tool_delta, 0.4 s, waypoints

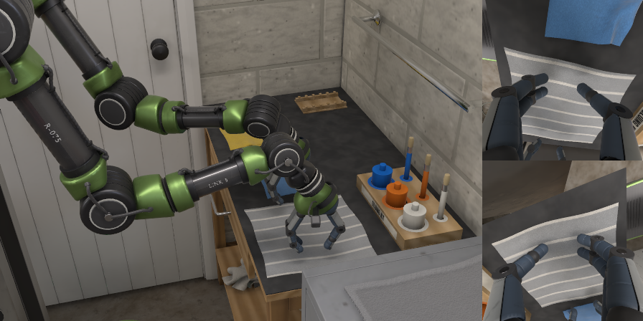R 119 799 937, -2 100 -1, -100 -2 3, 44, tips 0 -31 145, 12 30 146, -12 30 147. L 83 798 1119, -2 100 -1, 96 2 29, 44, tips 0 31 145, 12 -30 147, -12 -30 146. Base. Camera 1649, -2 53 85, 100 5 0

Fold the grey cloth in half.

R508501533501500500501t500501500i500500500m500501500 L496498534500500500501t500500500i500499500m500500500 B500500500
